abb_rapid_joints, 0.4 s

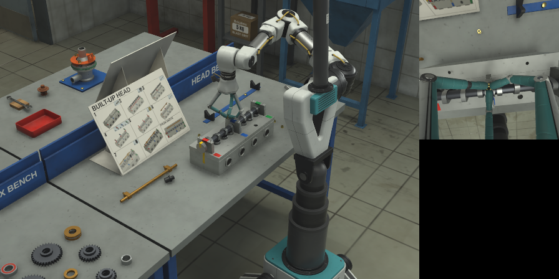R joints 110 23 -91 130 103 -85 -132, 404 42 119, 0 0 -100, -52 -85 0, 6, tips 0 -9 167, 7 4 167, -9 5 167. Torso joints 279. Base. Camera -990 1597 1388, 58 -60 -54, -73 -69 -2
MoveAbsJ [109.7,23.1,-91.4,129.9,102.7,-85.1,-132.3], vmax, fine, tool0;
g_MoveTo 5.6;
Set_thumb [0.0,-9.2,166.9];
Set_index [7.4,4.0,167.2];
Set_middle [-8.6,5.0,167.0];
Set_torso [279.4];
Set_base [0.0,0.0,0.0];

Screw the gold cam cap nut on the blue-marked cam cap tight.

MoveAbsJ [111.3,23.0,-92.7,129.8,103.5,-83.6,-102.6], vmax, fine, tool0;
g_MoveTo 0.0;
Set_thumb [0.0,-2.1,162.6];
Set_index [0.2,-0.3,162.2];
Set_middle [-2.0,0.9,163.2];
Set_base [0.0,-0.1,0.0];
